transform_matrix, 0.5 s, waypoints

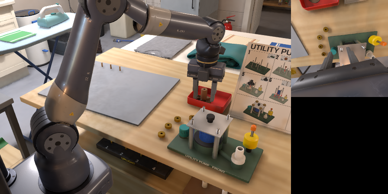R 469 -264 170, 0 -1 -100, 14 -99 0, 46. Base. Camera -275 -528 651, 70 47 -53, 54 -84 -4
matrix: 0.990 0.142 -0.005 0.469 0.142 -0.990 -0.006 -0.264 -0.005 0.005 -1.000 0.170; gripper: 0.046
base: 0.000 0.000 0.000

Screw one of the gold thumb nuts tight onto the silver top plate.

matrix: 0.922 0.387 -0.001 0.532 0.387 -0.922 -0.004 -0.207 -0.003 0.003 -1.000 0.094; gripper: 0.040
